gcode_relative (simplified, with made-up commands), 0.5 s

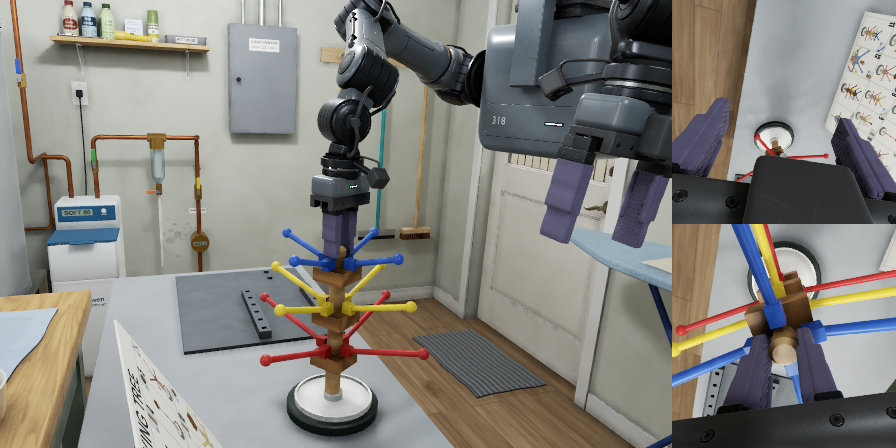R 543 -1 305, 0 -1 -100, 96 27 0, 25. L 521 413 434, 12 -9 -99, 98 -15 13, 94. Base. Camera 996 672 550, -54 -81 -24, -84 54 4

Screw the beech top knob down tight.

T1 G91 G1 X0.1 Y-0.2 Z-0.1 A0.1 B-0.2 C-59.6 S0.2
